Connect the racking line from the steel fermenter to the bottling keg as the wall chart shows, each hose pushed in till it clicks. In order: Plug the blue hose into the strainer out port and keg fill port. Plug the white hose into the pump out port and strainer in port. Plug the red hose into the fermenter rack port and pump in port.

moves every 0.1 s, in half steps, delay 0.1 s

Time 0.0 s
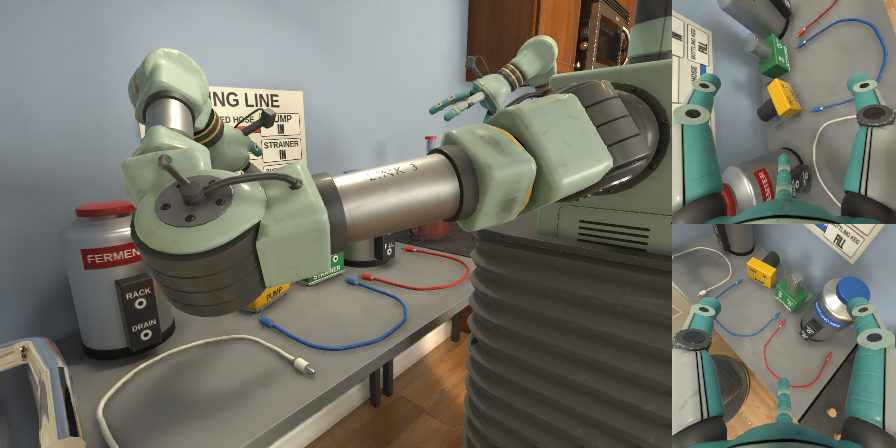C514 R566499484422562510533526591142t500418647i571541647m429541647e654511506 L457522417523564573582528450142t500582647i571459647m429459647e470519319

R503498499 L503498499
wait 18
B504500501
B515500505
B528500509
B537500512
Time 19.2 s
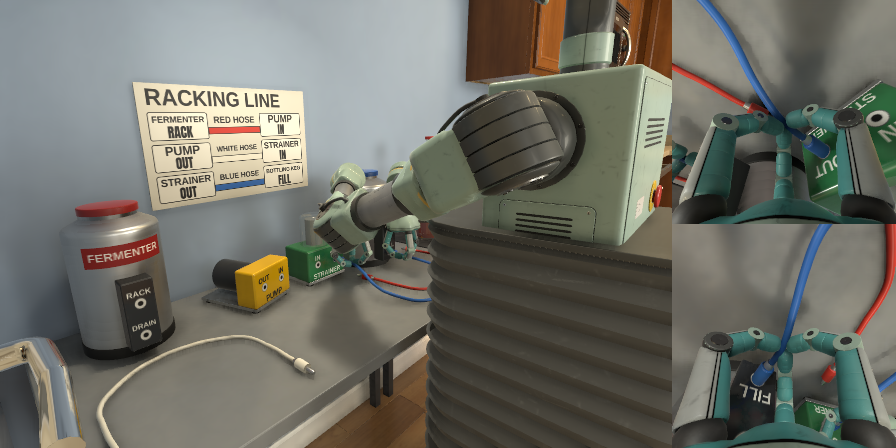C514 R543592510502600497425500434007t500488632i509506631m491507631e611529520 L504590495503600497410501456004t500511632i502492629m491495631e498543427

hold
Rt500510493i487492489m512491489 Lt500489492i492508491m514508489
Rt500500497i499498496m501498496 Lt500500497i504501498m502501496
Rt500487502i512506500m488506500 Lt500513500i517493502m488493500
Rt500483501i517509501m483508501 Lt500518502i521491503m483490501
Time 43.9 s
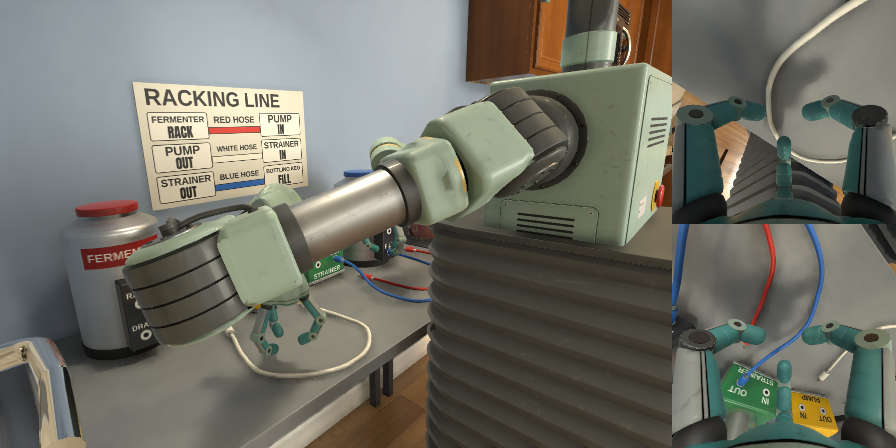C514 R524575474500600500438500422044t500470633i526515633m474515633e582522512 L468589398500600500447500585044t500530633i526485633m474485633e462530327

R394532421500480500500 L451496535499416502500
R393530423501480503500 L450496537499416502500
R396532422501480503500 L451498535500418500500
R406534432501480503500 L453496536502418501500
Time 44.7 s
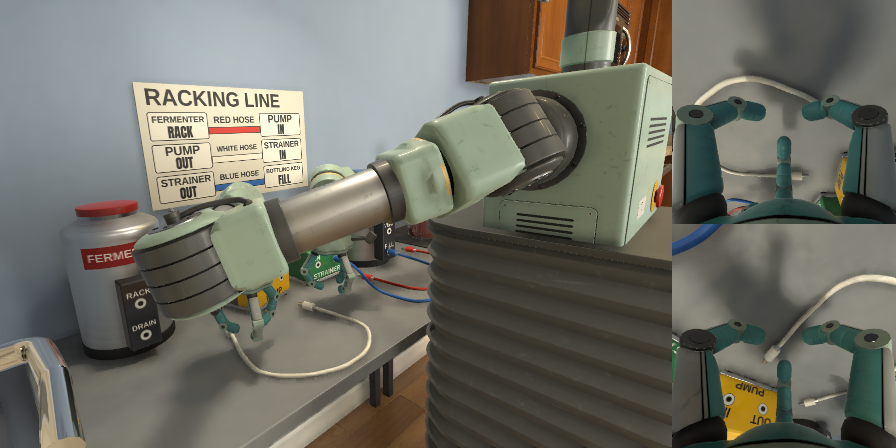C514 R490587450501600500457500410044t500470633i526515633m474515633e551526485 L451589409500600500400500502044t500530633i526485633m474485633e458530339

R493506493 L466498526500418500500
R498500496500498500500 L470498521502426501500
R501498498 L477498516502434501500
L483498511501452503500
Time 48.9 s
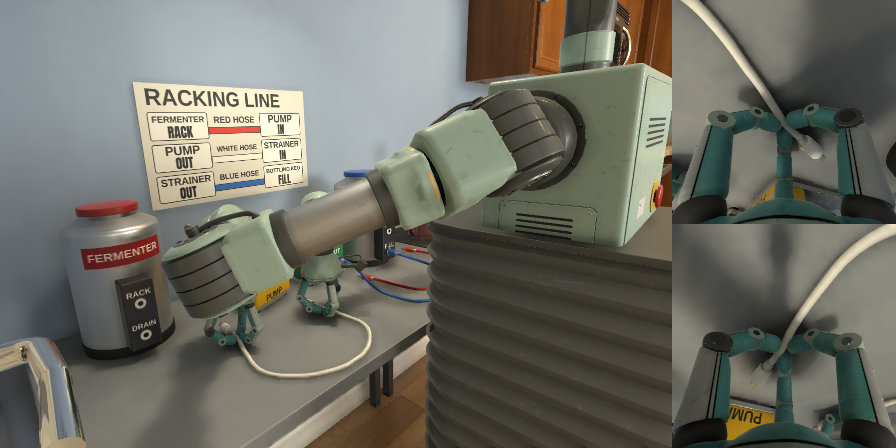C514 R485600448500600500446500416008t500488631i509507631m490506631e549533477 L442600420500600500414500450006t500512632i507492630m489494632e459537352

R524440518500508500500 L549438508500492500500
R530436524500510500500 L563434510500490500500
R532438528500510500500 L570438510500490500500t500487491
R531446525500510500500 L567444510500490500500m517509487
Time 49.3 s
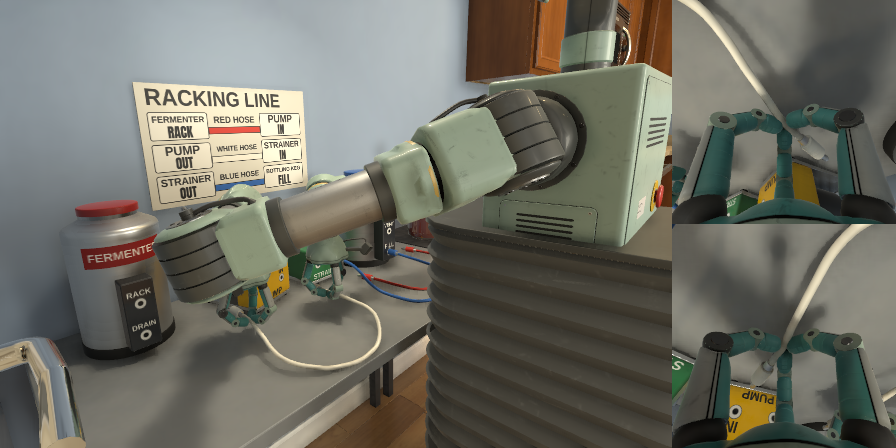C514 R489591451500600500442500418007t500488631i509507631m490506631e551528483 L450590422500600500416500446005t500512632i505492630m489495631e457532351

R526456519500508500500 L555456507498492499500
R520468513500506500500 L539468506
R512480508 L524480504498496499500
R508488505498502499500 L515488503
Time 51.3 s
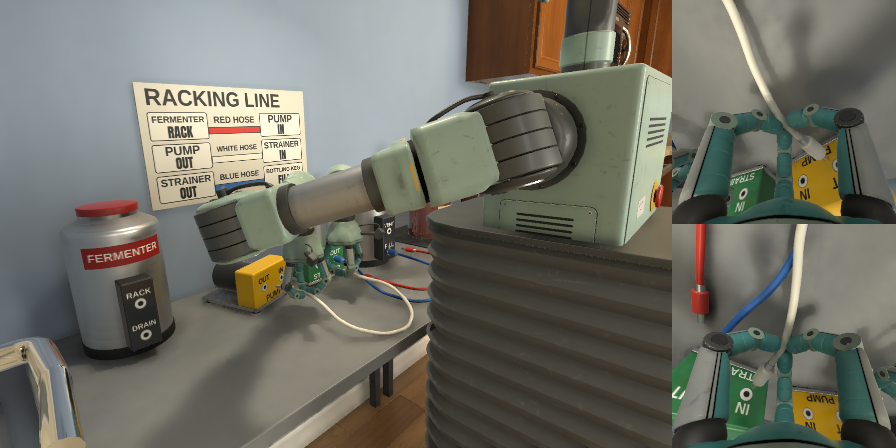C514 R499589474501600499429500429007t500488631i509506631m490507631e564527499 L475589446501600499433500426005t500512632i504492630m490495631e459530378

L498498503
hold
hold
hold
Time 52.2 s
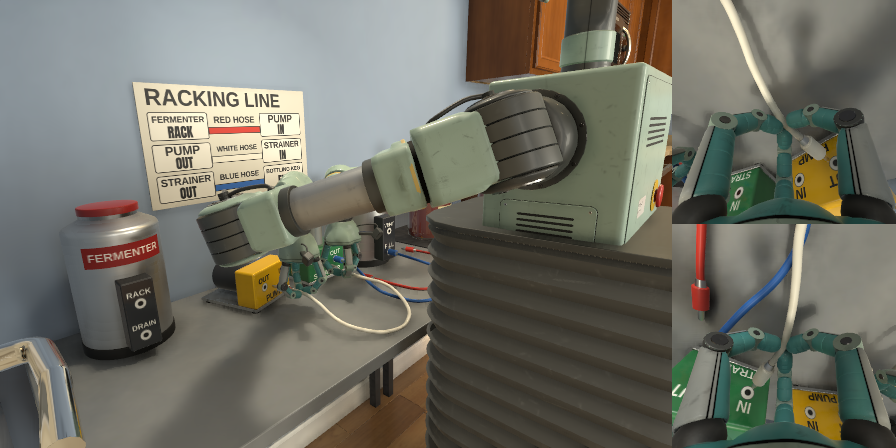C514 R497590475501600499429500429007t500488631i509506631m490507631e564526499 L473589448503600499433501426005t500512632i504492630m490495631e460531379

R482502520 L480496506495502492500
R485504516 L483500508
R488504511 L487502508
R491500511 L489502510
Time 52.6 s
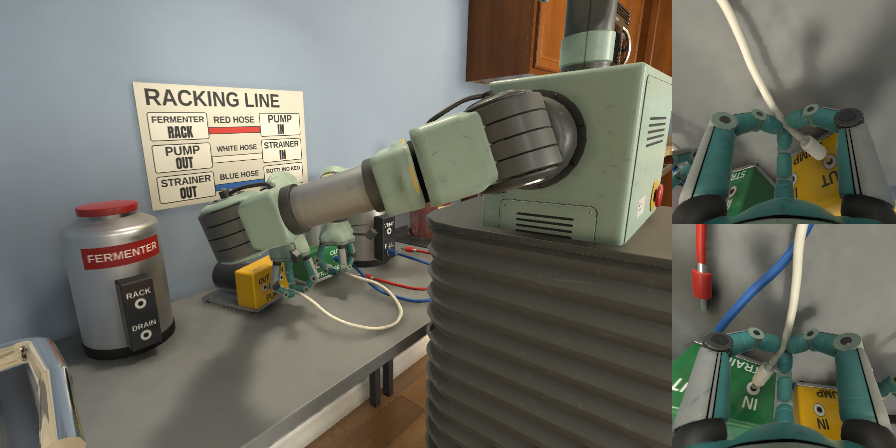C514 R494591479501600499428500430007t500488631i509506631m490507631e562526497 L469589449508600496432503427005t500512632i504492630m490495631e460531380

R492496509502500501500 L492500509
R492492509 L491496511
R489490510 L491494511501500503500
R487490516502500504500 L488494511501500506500
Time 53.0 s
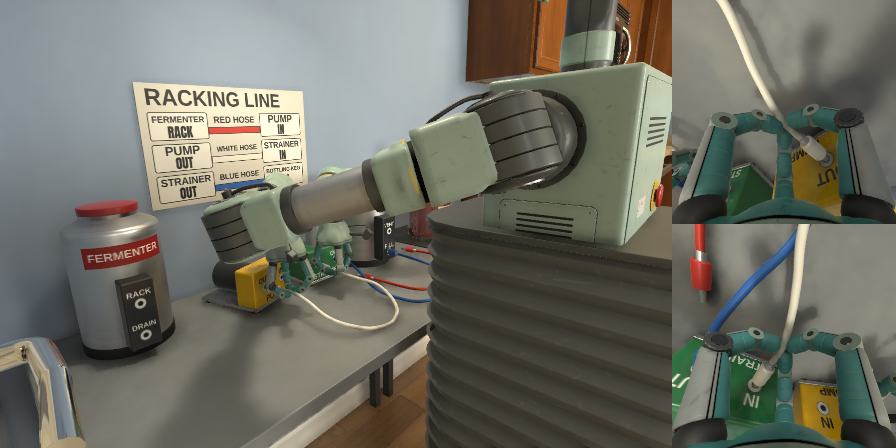C514 R492591480500600500428500430007t500488632i509506631m490507631e561526496 L467590450508600496432503427005t500512632i504492630m490495631e460531382

R485492519506500506500 L483496511503500509500
R485494519506500506500 L479496510505500510500
R484496521507500507500 L479496510505500510500
R485494519 L482496510505498508500i490511489
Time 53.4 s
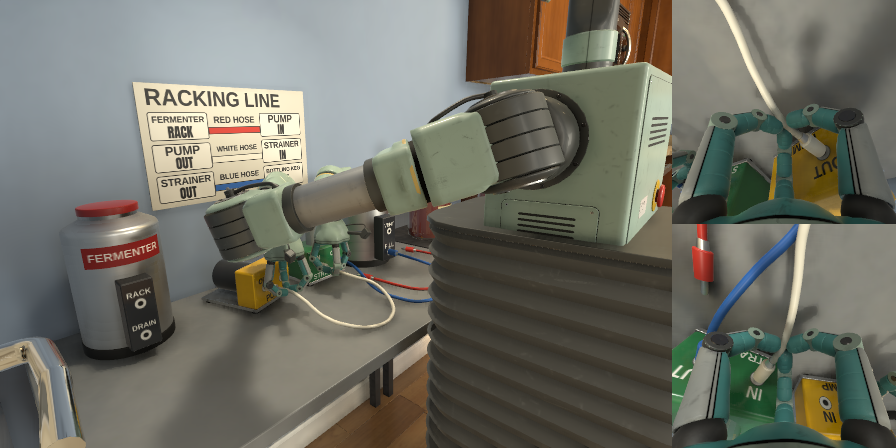C514 R490590482499600501428500430007t500488632i509506631m491506631e560525495 L465590452505600497432501427005t500512632i504492630m490495631e461531383

R485496519 L483496508503498507500t500487491
hold
hold
R495494508 L491494503t500487491
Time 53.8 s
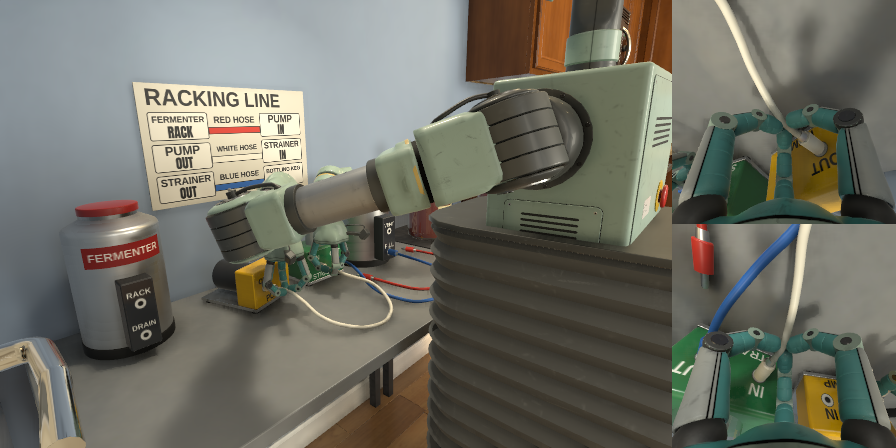C514 R489590483497600503428500430007t500488632i509506631m491506631e559525495 L464590452502600499432501427005t500511632i504492630m490495631e461532383

R499492504 L498494499m517509486
R504492501 L505494496
R508494498 L509494494
R509494497 L510494495
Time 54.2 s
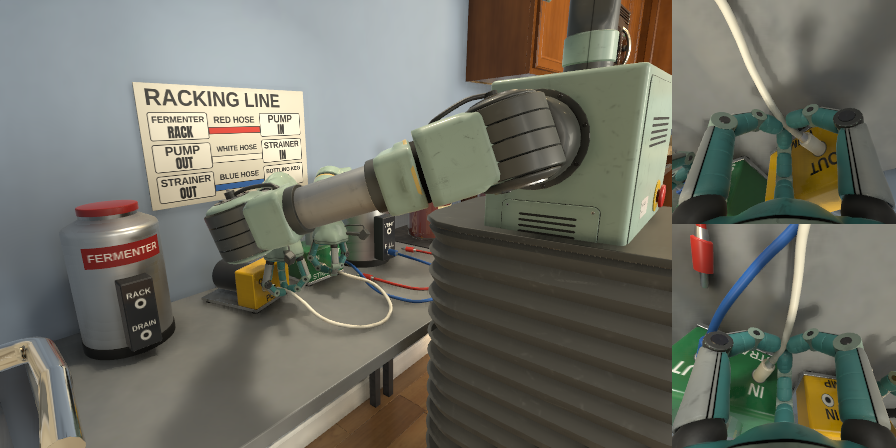C514 R489590483497600503428500430007t500488632i509506631m491506631e560525495 L463590452501600500432500427005t500511632i504492630m490495632e461532382

R509494494 L513494494
hold
hold
hold
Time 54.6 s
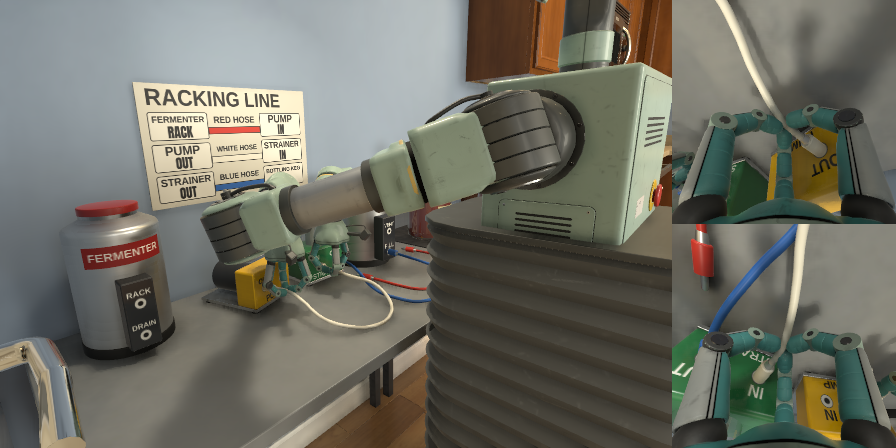C514 R490590483496600504428500430007t500488632i509506631m491507631e561525496 L464590452501600500432500426005t500511632i504492630m490495632e460531382

Rm515490487 Lm517509487
Rt500506495i493495493m508494492 Lt500494494i497507494m510505491
Rt500493499i506503499m494502498 Lt500508499i511499501m496497499
Rt500484502i516508501m485507501 Lt500517501i521493503m486491501
Rt500482503i518510502m483508501 Lt500518501i523492503m484490501
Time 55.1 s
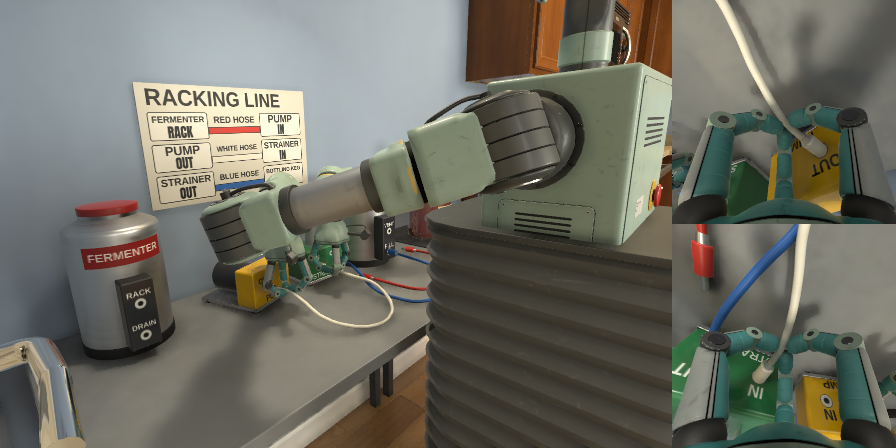C514 R490590482496600504428500430012t500484631i510507630m489508631e561525496 L464590452501600499432500427010t500516632i507493629m489494631e460531381

Rt500486503m486507502 Lt500513501i516493503
Rt500495501i506503501m494504501 Lt500505500i507497501m494496501
Lt500500499
Rt500502498 Lt500499500
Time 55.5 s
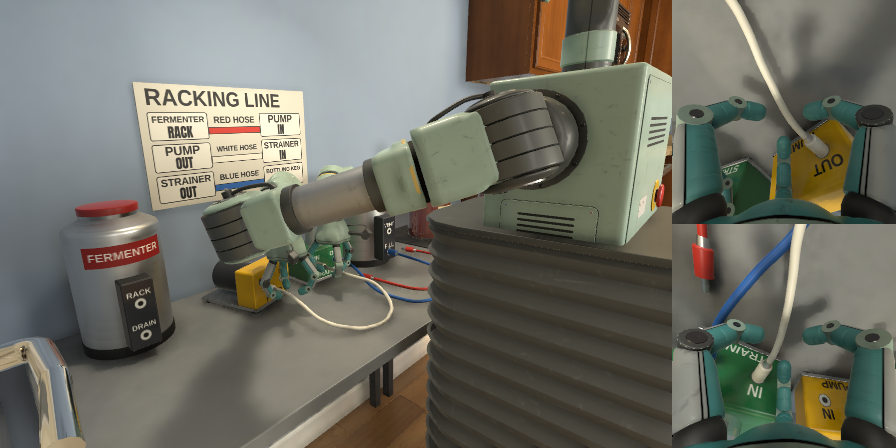C514 R490590482496600504428500430045t500468634i526515632m474515632e561525496 L465590451501600500432500427045t500531633i526485633m474485632e460531381

Rm499500500 Lt500499500
R504496501t500501499 L503496499
R504492501m499499500 L504492498
R506486499 L505486496
R511476490 L511472490
R520466484 L520460484
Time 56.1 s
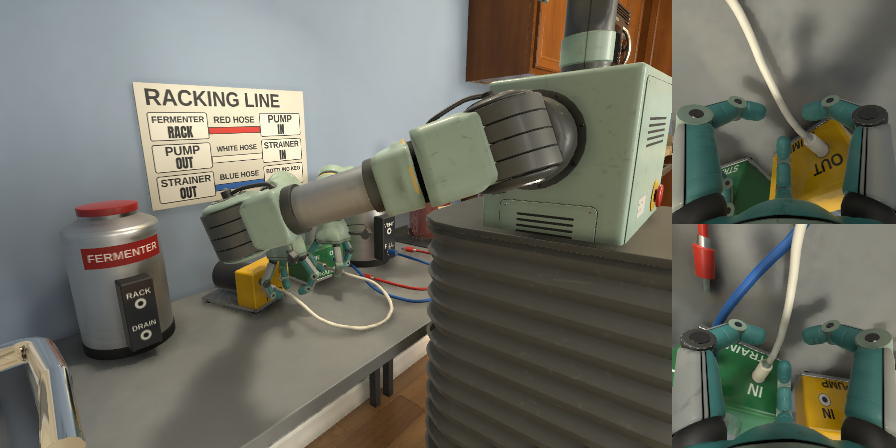C514 R490589482496600504428500430044t500470633i526515632m474515632e561525497 L465589451501600500432500427044t500530633i526485633m474485633e460531381

R533458476500496500500 L527442477
R545454472498488499500 L529428474
R560454474498474496500 L521408478
R573460483494462494500 L510394488
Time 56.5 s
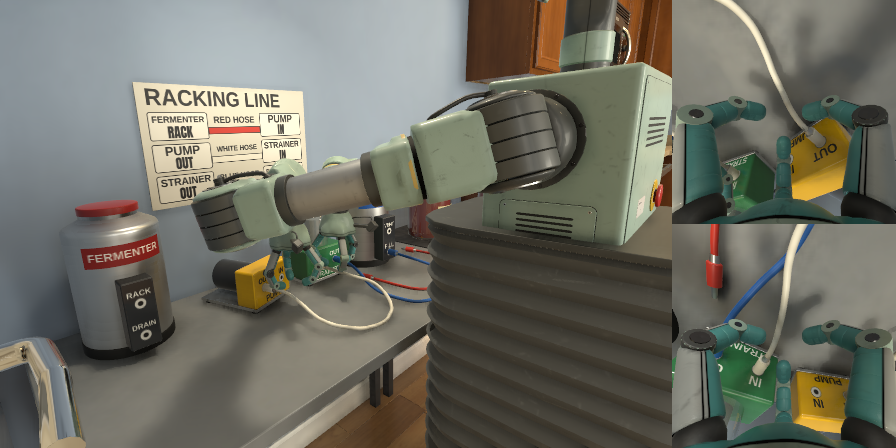C514 R494583479496600504430500429044t500470633i526515632m474515632e563522500 L469581448500600500432500426044t500530633i526485633m474485633e458525379

R589472496495448492500 L493384503500502500500
R600480508494438494500 L477376516e497424522
R613486517496432495500e581484555 L464374526500502500500
R622488522498432496500e594488557 L453376532500504500500
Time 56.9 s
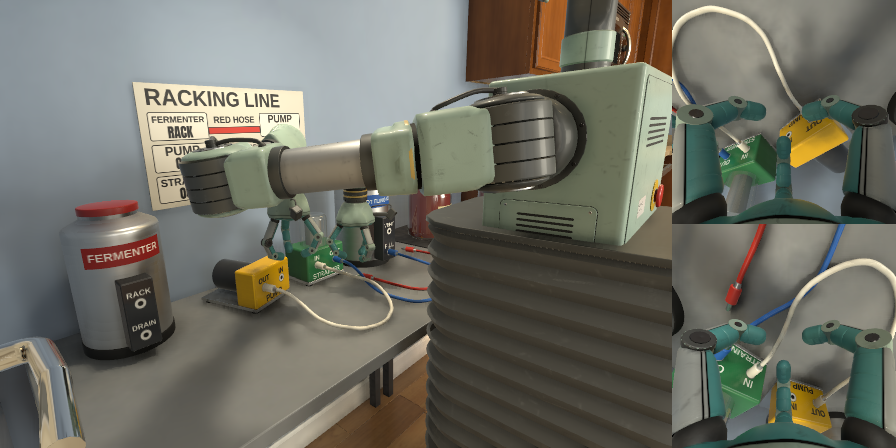C514 R508578477499600501452500413044t500470633i526515632m474515632e572517507 L468563447500600500432500427044t500530633i526485633m474485633e456512379

R628492524499434497500e603486555 L445380533
R629494525500436500500e610486551 L438382536499504502500
R631496523500440500500 L435384537499504502500
R632498524498442499500 L434390538
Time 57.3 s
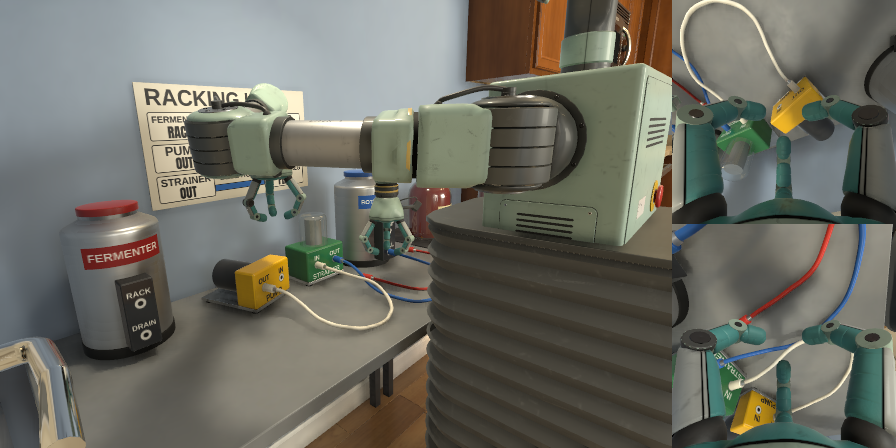C514 R529577481499600500489500401044t500470633i526515632m474515632e589515517 L459542453501600500430500428044t500530633i526485633m474485633e457499385

R631498523499442497500 L439398534502504501500
R629500525501440498500 L447412530502504501500
R628504524500438500500 L461432520
R628510524500438500500 L472452513
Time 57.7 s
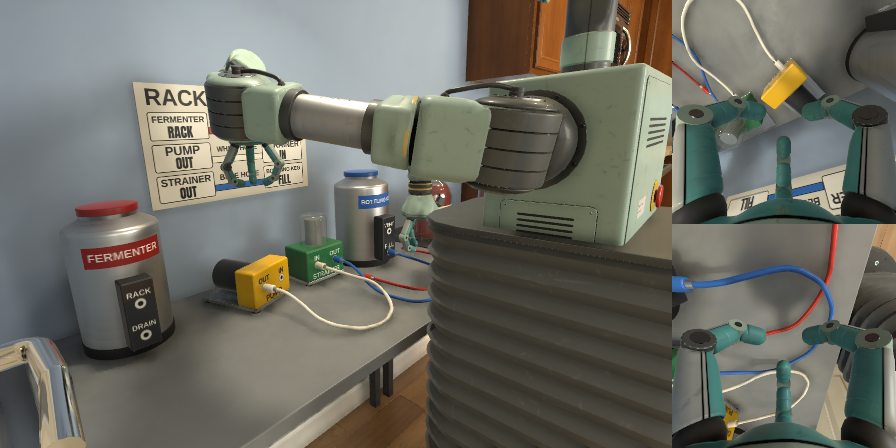C514 R551577485500600500524500403044t500470633i526515632m474515632e610512523 L448525460501600500429500430044t500530633i526485633m474485633e462487394

R622524522500436500500 L487472506
R613536521501434498500
R596546517499436497500
R579548514499444497500
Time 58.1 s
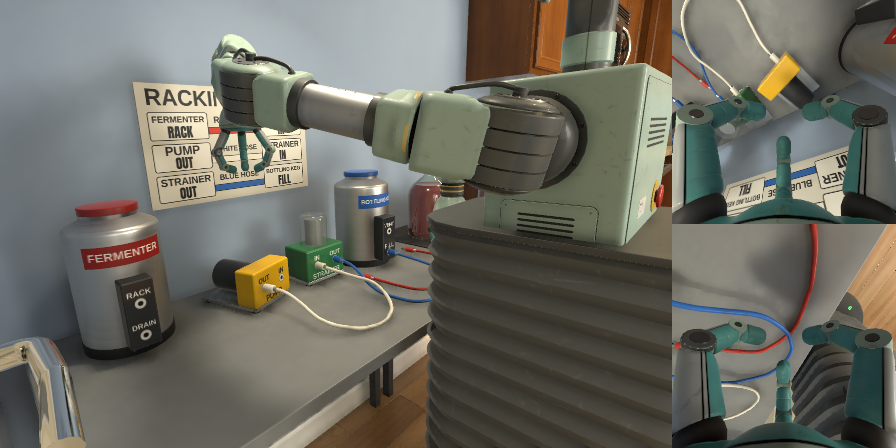C514 R572581490499600500558501419044t500470633i526515632m474515632e632510523 L444519462500600500428500430044t500530633i526485633m474485633e465483398

R556540510500458500500
R534528506500472500500
R518516502500484500500
R510508499500490500500
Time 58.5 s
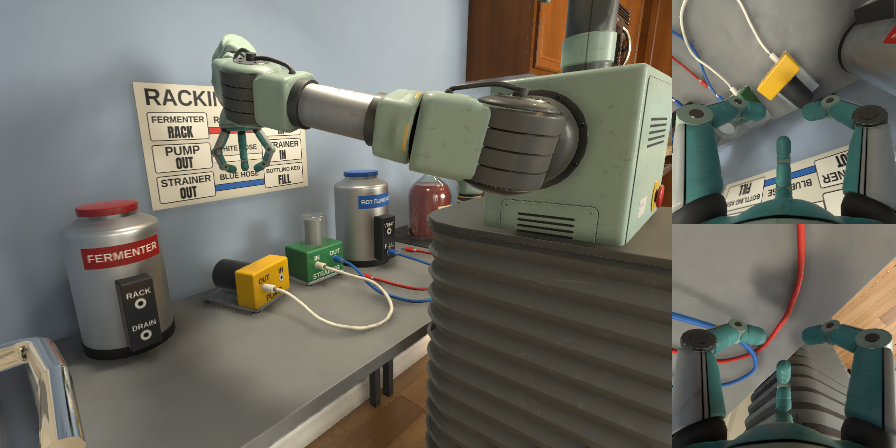C514 R583588492500600500578500438044t500470633i526515632m474515632e644512521 L444519462500600500428500430044t500530633i526485633m474485633e465483398

hold
hold
hold
hold
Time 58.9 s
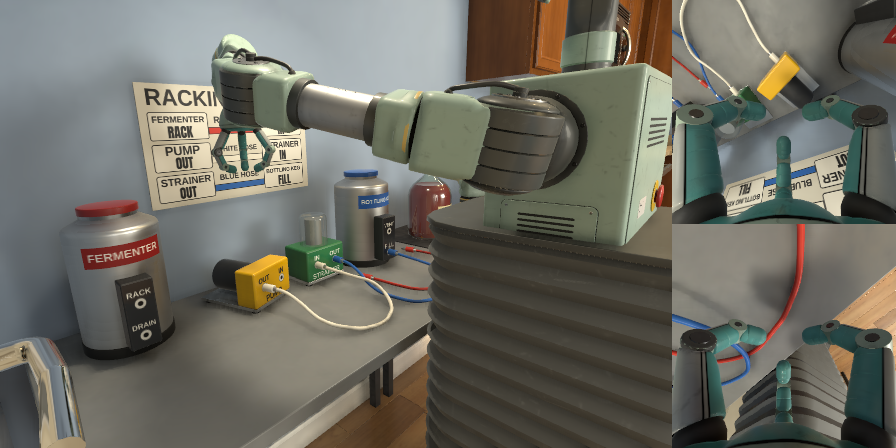C514 R584589492500600499581500441044t500470633i526515632m474515632e645512521 L444519462500600500428500430044t500530633i526485633m474485633e465483398

hold
L501498496
R498496496 L499498494
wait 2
L501498496
R501498498
hold
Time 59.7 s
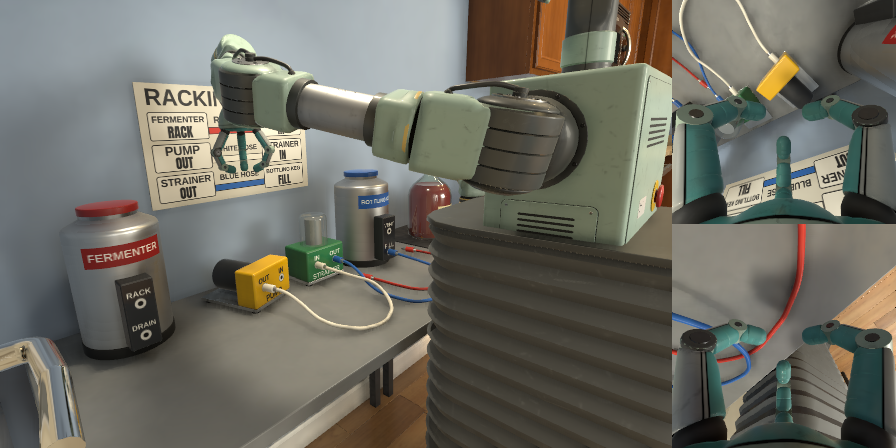C514 R583589492500600499581500441044t500470633i526515632m474515632e645512521 L444519462500600500428500430044t500530633i526485633m474485633e465483398

R501500498t500505500i496498500m504498500
R501506498501502498500t500506500
R501514498501504498500i496498500m504498500
R498530499500506500500t500504500i496498500m504498500
R498542499500508500500t500499500i499500500m501500500
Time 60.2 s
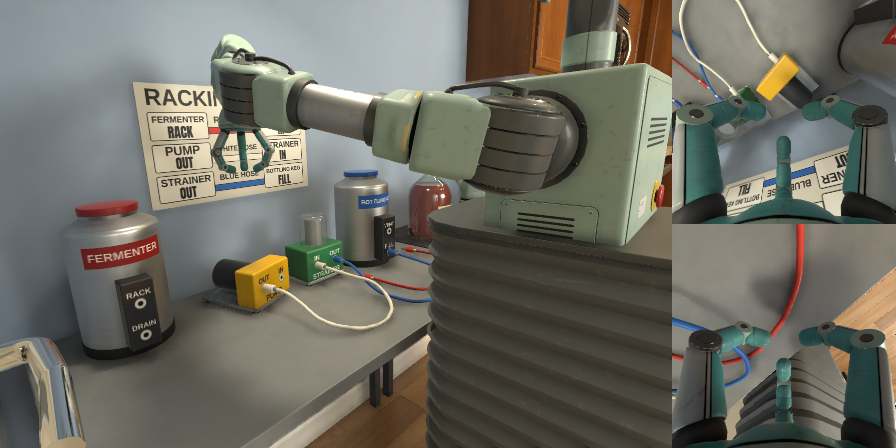C514 R584591492500600500580500440035t500476633i523513632m477513632e645513521 L444519462500600500428500430044t500530633i526485633m474485633e465483398

R499546497t500502498i495497497m505497497e486524500 L502498497
R499544497502506501500t500501500i498499500m502499500e490522501
R501536498t500503499i495497498m505497498e488516500
R501530498t500507497i491495495m510495495e496516499
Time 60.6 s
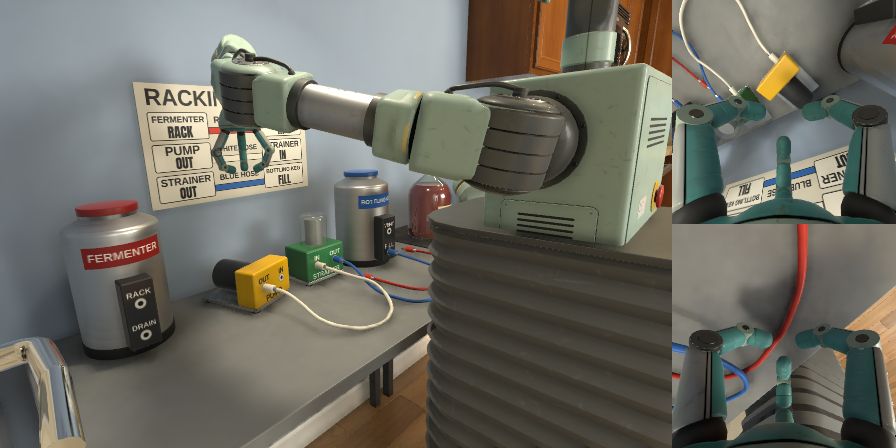C514 R583599492500600500578500437028t500477632i519511631m481511631e643517521 L444519462500600500428500430044t500530633i526485633m474485633e465483398

R501520498500500500500t500501500i499499500m502499500
R499514497t500499501i503502502m497502502
Ri505503504m494503504
hold
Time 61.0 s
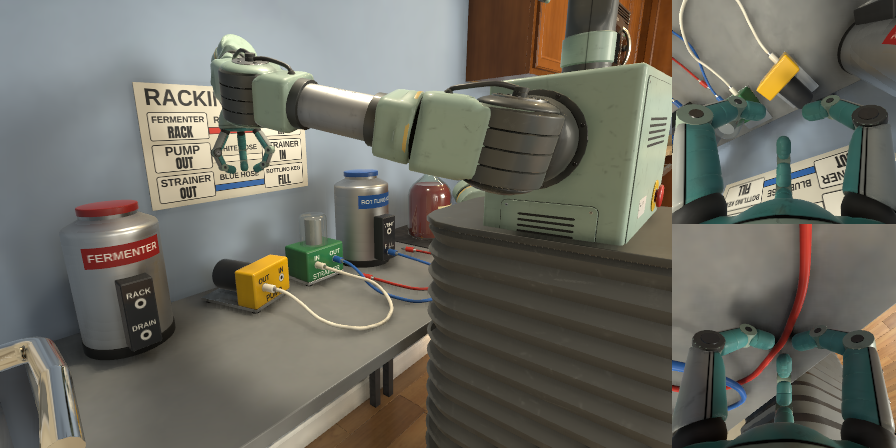C514 R583603492500600500578500437023t500480631i517510631m484509631e642519521 L444519462500600500428500430044t500530633i526485633m474485633e465483398

Rt500498502i502501502
Rt500497502m497501502
Ri503502502m497502502
Rt500497502m497502502
Rt500504501i497499501m503498501
Ri497498501m503498501
hold
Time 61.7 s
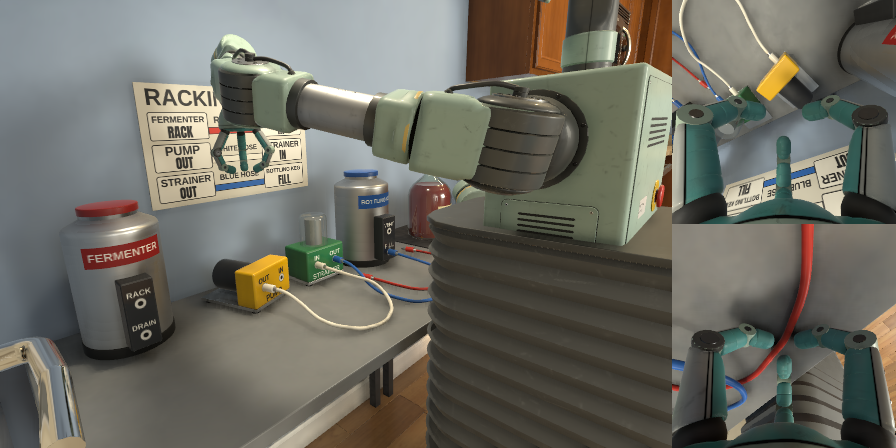C514 R583603492500600500578500437024t500480632i517510632m483510632e642519521 L444519461500600500428500430044t500530633i526485633m474485633e465483398

Rt500504501i496498501m504498501
Ri496498501m504498501
Rt500503501
Rt500503500i496498500m504498500
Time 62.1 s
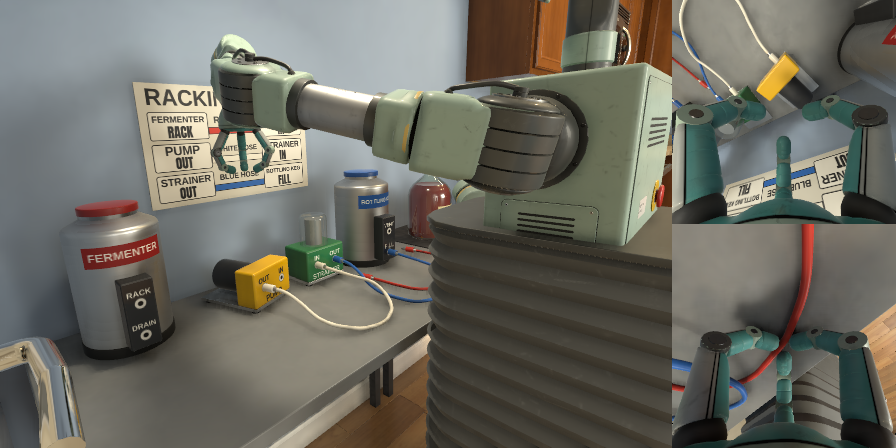C514 R583603492500600500578500437013t500485632i513508632m487507632e642519521 L444519461500600500428500430044t500530633i526485633m474485633e465483398

Rt500504500i496497500m504498500
Rt500504500m504497500
Rt500499500i500499500m504497500
R504502498t500503498i496497497m504497497
R504496498t500508495i489494492m510494492
R506486502t500514491i483491486m516491486
R509472504t500514490i482490485m516490485
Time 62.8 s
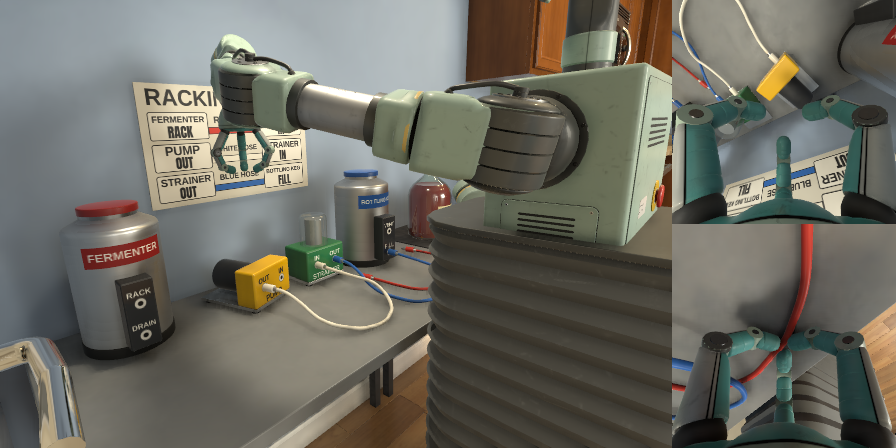C514 R583602492500600500578500437009t500487633i512506633m491506632e642519521 L444519461500600500428500430044t500530633i526485633m474485633e465483398

R518460512500498500500m514490487
R529452521500496500500
R542448530500494500500
R551444538
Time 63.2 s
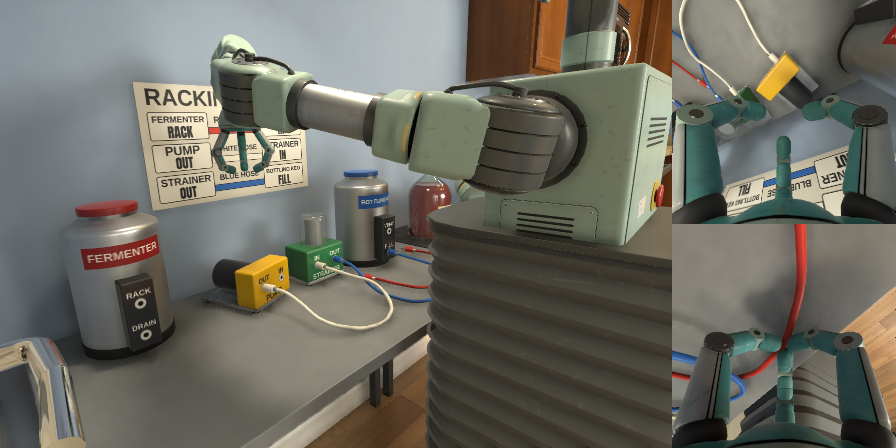C514 R586597494500600500578500438007t500488632i511506632m493506631e647515520 L444519462500600500428500430044t500530633i526485633m474485633e465483398

R555440541500496500500
R553434539
R548426536m514490487
R544418531500502500500
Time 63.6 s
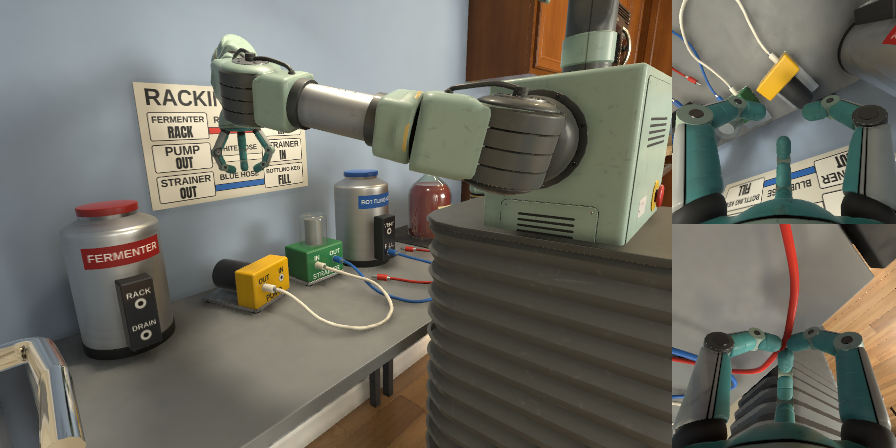C514 R594588501500600500580500440006t500488632i511506632m493506631e661509516 L444519462500600500428500430044t500530633i526485633m474485633e465483398

R537412527500504500500
R535410523501506498500
R530408520501506498500
R525406516502506501500
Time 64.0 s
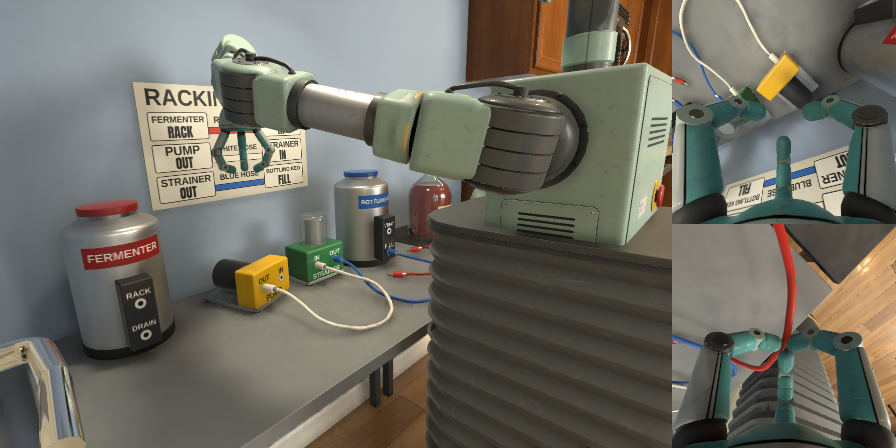C514 R601574506499600500579500438006t500488632i511506632m493507631e671504510 L444519462500600500428500430044t500530633i526485633m474485633e465483398

R518402509503506502500
R512402503505506503500
R508400498505506503500t500513491
R505400496504506505500
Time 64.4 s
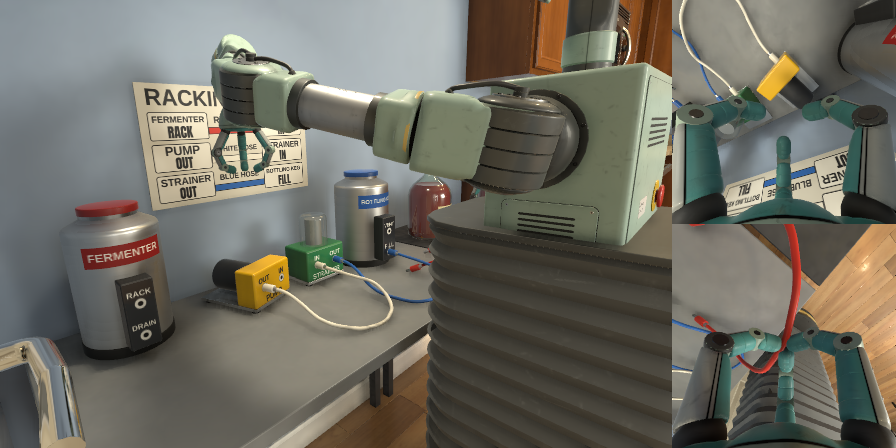C514 R605558509498600502576502436006t500488632i511506632m494507631e676502507 L444519462500600500428500430044t500530633i526485633m474485633e465483398

R503398495504506505500
R502398494506506506500
R498398492507506504500e487462506
R495400490507506507500e484462506
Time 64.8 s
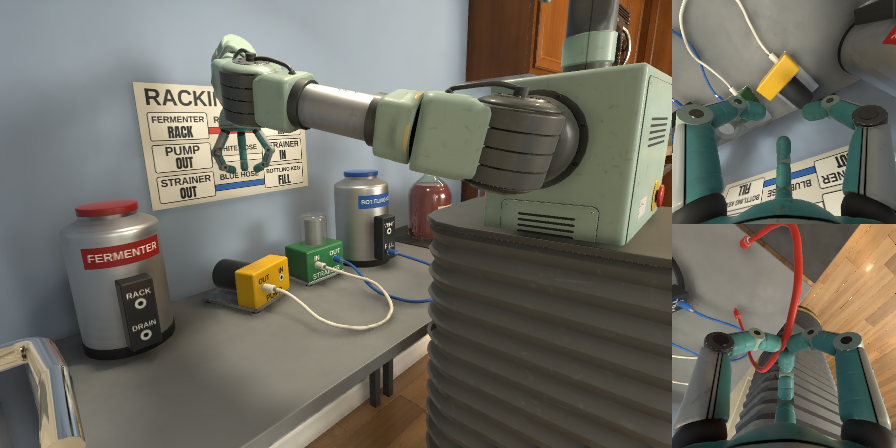C514 R606541509495600504574507433006t500488632i511506632m494507631e677498506 L444519462500600500428500430044t500530633i526485633m474485633e465483398

R490400486509504508500
R488400482511504509500
R484400480511504509500
R484402480510506511500t500514490
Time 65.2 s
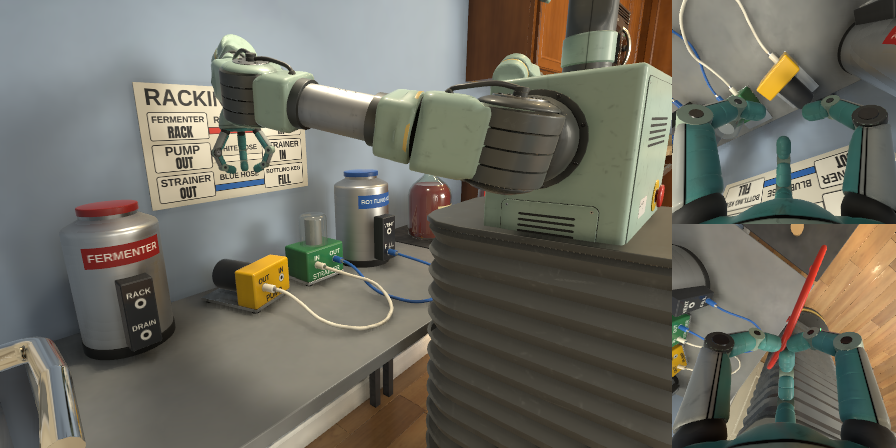C514 R604524507490599510571514431006t500488632i510506632m494507631e675492507 L444519462500600500428500430044t500530633i526485633m474485633e465483398

R483408482510506511500
R485416483510504511500
R488432485507502507500i482490486
R493452488506502506500
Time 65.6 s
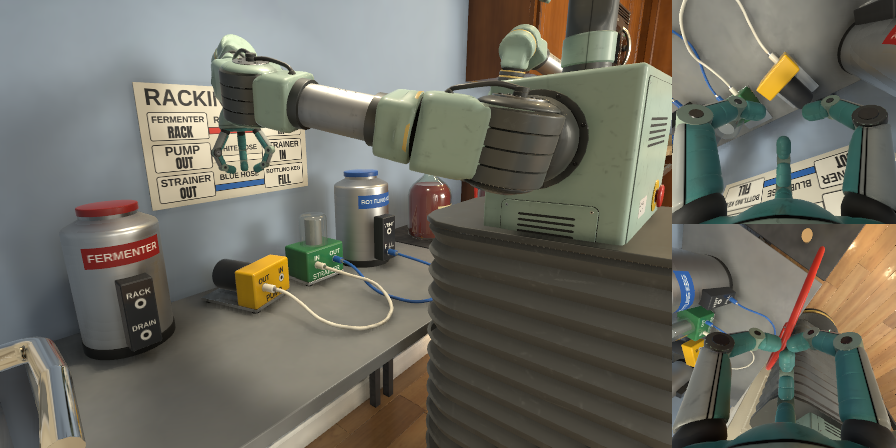C514 R601509505484597516568522430006t500488632i510506632m494507631e671485508 L444519462500600500428500430044t500530633i526485633m474485633e465483398

R495470492
hold
R498490496m513488487
hold
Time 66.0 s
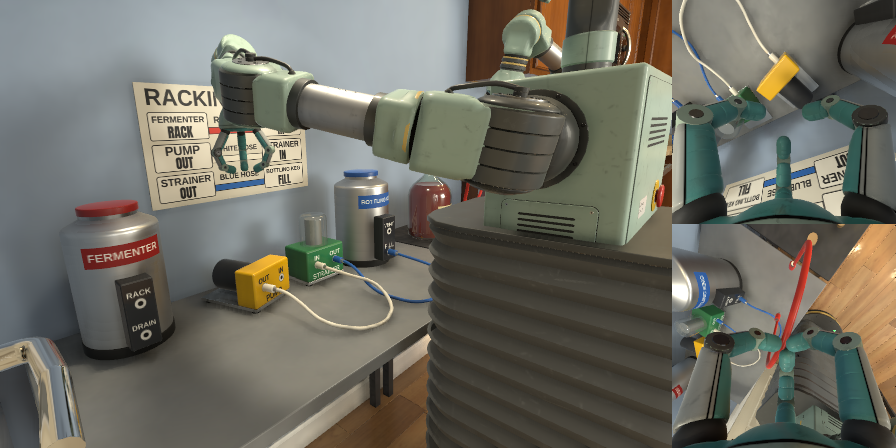C514 R600502504482597518567526430006t500488633i510506632m494507631e669481508 L444519462500600500428500430044t500530633i526485633m474485633e465483398

hold
hold
hold
hold
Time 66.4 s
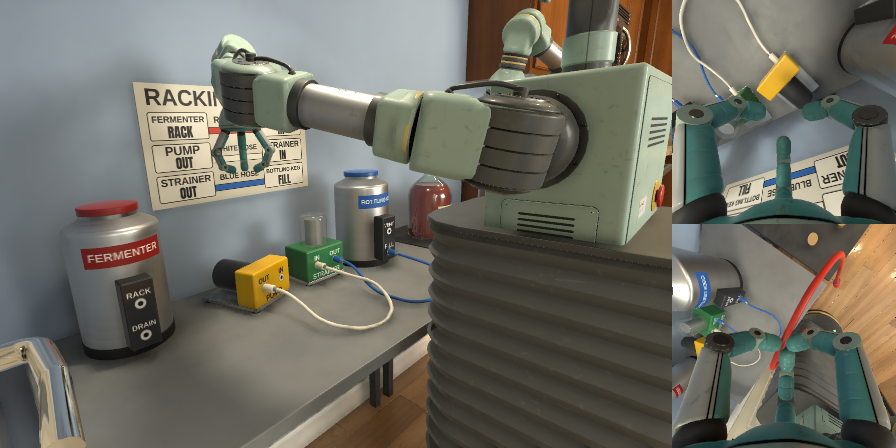C514 R600502504482597518567526430006t500488633i510506632m494507631e669481508 L444519462500600500428500430044t500530633i526485633m474485633e465483398

hold
hold
hold
hold
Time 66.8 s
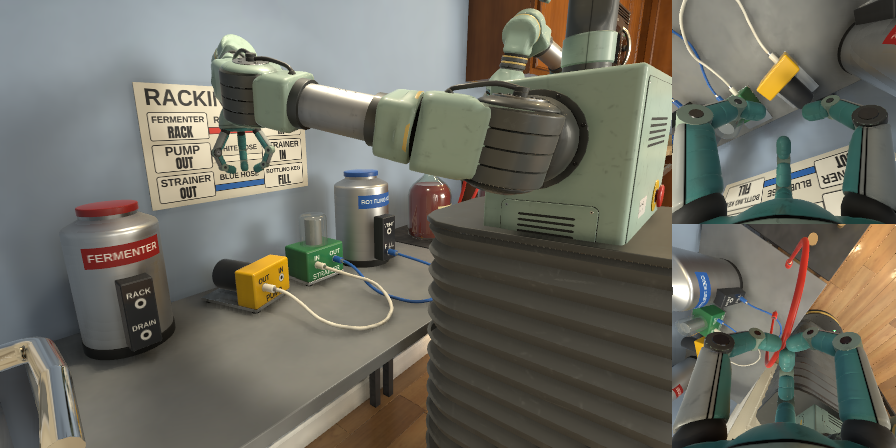C514 R600502504482597518567526430006t500488633i510506632m494507631e669481508 L444519462500600500428500430044t500530633i526485633m474485633e465483398

hold
hold
Ri482490485
hold
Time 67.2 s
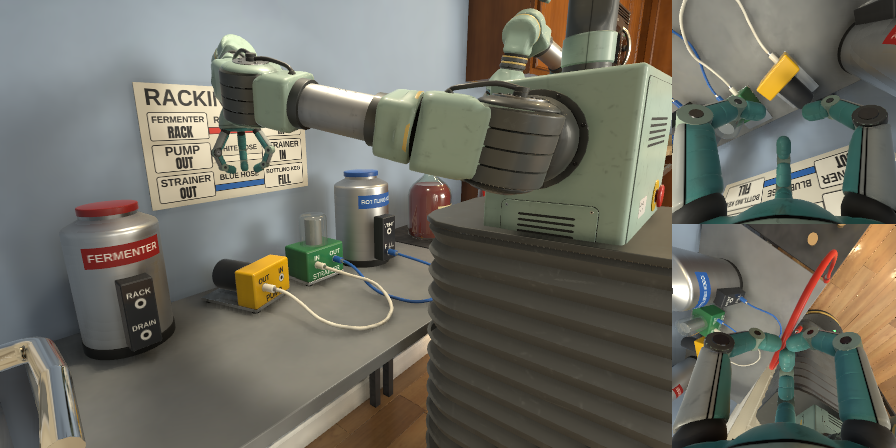C514 R600502504482597518567526430006t500488633i510506632m494507631e669481508 L444519462500600500428500430044t500530633i526485633m474485633e465483398

hold
hold
hold
hold
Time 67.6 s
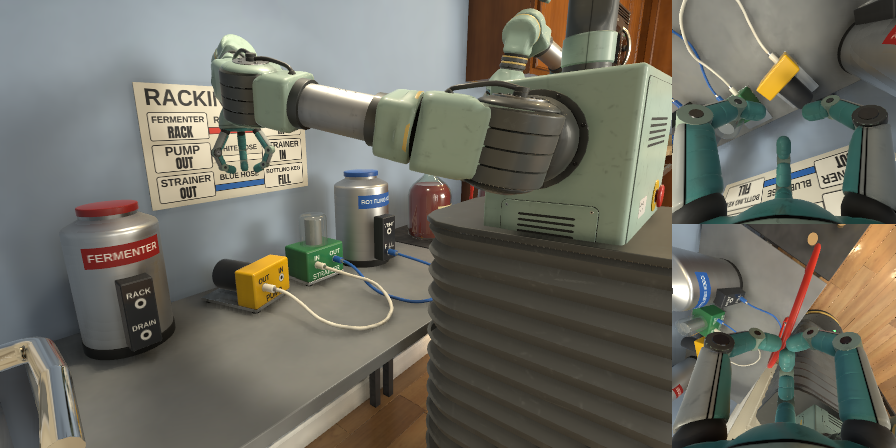C514 R600502504482597518567526430006t500488633i510506632m494507631e669481508 L444519462500600500428500430044t500530633i526485633m474485633e465483398

hold
hold
hold
hold
